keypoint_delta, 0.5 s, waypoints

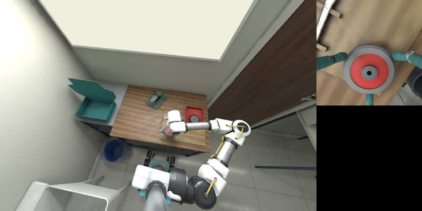R 97 907 257, 0 100 0, -22 0 -98, 94, tips 0 -53 199, 46 27 200, -46 27 200. Camera 969, 0 87 49, 100 0 0

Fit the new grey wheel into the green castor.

R495453505495500486504501514t500516498i478487497m523486497
